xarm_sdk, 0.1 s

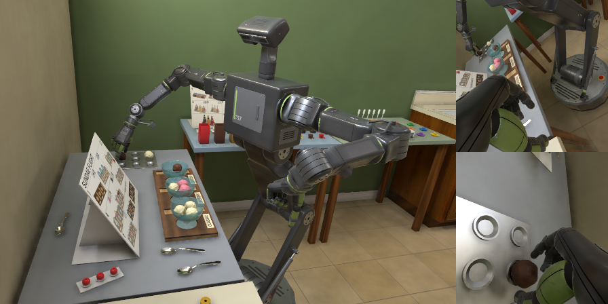R 335 -602 40, 9 -28 -96, 81 58 -9, 36, tips 15 12 125, 15 82 126, 6 44 74, -10 40 66, -21 40 59. L 332 416 233, 0 0 -100, 41 91 0, 28, tips 15 -17 124, 16 -77 125, 6 -44 74, -10 -40 66, -21 -39 59. Base. Camera 989 891 722, -62 -69 -38, -76 64 8
right.set_servo_cartesian([335.2, -602.4, 39.6, -174.4, 16.1, 127.2])
right.set_gripper_position(319)
right.move_thumb(15.1, 11.7, 124.6)
right.move_index(14.8, 81.8, 125.7)
right.move_middle(6.4, 43.7, 73.9)
right.move_ring(-10.1, 40.3, 66.0)
right.move_little(-21.1, 39.6, 59.3)
left.set_servo_cartesian([332.5, 416.0, 232.9, 180.0, 0.2, 156.0])
left.set_gripper_position(252)
left.move_thumb(15.4, -16.7, 124.4)
left.move_index(15.5, -76.6, 125.4)
left.move_middle(6.4, -43.6, 74.3)
left.move_ring(-9.5, -40.3, 65.6)
left.move_little(-21.4, -39.4, 59.4)
base.move(0.0, 0.0, 0.0)

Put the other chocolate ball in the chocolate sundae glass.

right.set_servo_cartesian([335.2, -602.5, 34.4, -174.5, 16.2, 127.2])
right.set_gripper_position(320)
right.move_thumb(14.4, 11.9, 124.6)
right.move_index(14.8, 82.0, 125.8)
right.move_middle(6.4, 43.4, 73.7)
right.move_little(-20.8, 39.6, 59.5)
left.set_servo_cartesian([332.2, 416.0, 233.0, 180.0, 0.2, 156.0])
left.set_gripper_position(250)
left.move_thumb(15.4, -16.5, 124.4)
left.move_index(15.5, -76.7, 125.4)
left.move_middle(6.5, -43.6, 73.8)
left.move_ring(-9.5, -40.3, 65.7)
left.move_little(-21.0, -39.4, 59.5)
